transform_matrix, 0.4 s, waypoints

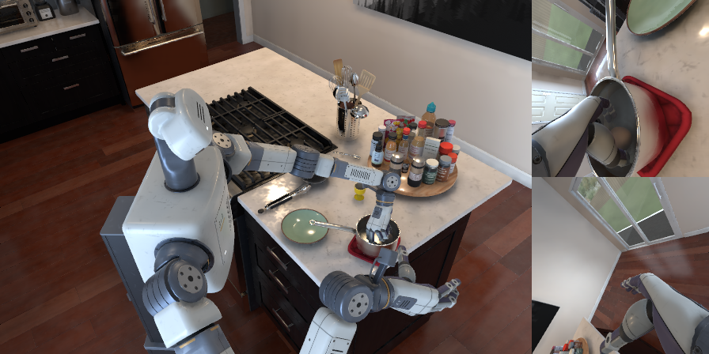R 569 -151 499, 44 86 -26, 81 -50 -29, 96, tips 15 -12 123, 21 106 124, 4 106 125, -13 107 122, -28 104 102. L 604 341 30, 38 -16 -91, 69 70 17, 60, tips 15 -9 124, 23 -85 125, 6 -84 125, -10 -40 66, -22 -39 60. Base. Camera 323 -692 1192, -9 76 -64, 100 7 -6
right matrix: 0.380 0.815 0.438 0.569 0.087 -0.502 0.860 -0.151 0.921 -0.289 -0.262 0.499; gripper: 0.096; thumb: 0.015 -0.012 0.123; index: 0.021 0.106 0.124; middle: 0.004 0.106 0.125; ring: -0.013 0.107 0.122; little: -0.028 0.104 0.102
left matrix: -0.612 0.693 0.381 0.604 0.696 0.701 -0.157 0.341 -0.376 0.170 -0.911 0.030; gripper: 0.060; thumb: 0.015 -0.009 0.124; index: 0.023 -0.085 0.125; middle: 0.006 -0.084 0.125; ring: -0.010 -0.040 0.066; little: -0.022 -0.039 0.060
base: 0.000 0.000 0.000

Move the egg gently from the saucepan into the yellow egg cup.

right matrix: 0.380 0.815 0.438 0.570 0.087 -0.503 0.860 -0.151 0.921 -0.289 -0.262 0.499
left matrix: -0.611 0.692 0.383 0.605 0.696 0.701 -0.154 0.341 -0.376 0.173 -0.911 0.028; gripper: 0.045; thumb: 0.015 -0.017 0.124; index: 0.023 -0.076 0.125; middle: 0.006 -0.075 0.125; ring: -0.010 -0.040 0.067; little: -0.021 -0.039 0.060
